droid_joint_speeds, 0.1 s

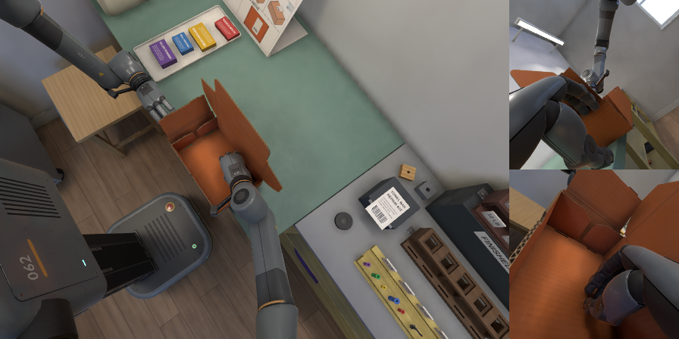R joints 55 54 -95 95 -53 11 112, 453 0 801, 6 19 -98, 28 94 20, 5, tips 17 37 122, 24 58 125, 6 58 125, -14 59 121. L joints 54 77 -121 97 28 69 9, 372 211 835, 12 -74 -67, -3 67 -74, 62, tips 17 -9 123, 27 -85 124, 6 -88 124, -16 -85 121. Torso joints 681. Base. Camera 377 -180 1595, 18 16 -97, 82 -56 6

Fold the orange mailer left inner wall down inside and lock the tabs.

[0.00, 0.00, 0.00, 0.00, 0.00, 0.00, 0.00, 0.70, 0.000, 0.000, 0.000, 0.000, 0.000, 0.000, 0.000, 0.000, 0.000, 0.000, 0.000, 0.000, 0.18, -0.10, 0.07, -0.12, -0.05, 0.18, 0.43, 0.34, -0.001, 0.011, 0.000, 0.000, 0.000, 0.000, 0.000, 0.000, 0.000, 0.000, 0.000, 0.000, 0.000, 0.000, 0.000, 0.00]
